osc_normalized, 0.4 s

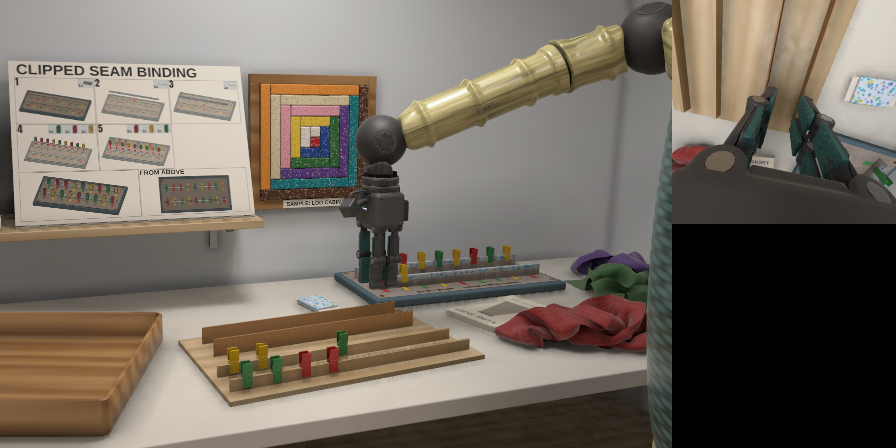R 749 63 879, 0 -1 -100, 100 -5 0, 28. Base. Camera -306 699 1200, 87 -46 -19, -46 -89 2

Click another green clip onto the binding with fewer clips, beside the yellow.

[-0.380, 0.412, -0.018, -0.005, -0.002, 0.032, 0.50, 0.000, 0.000, 0.000]
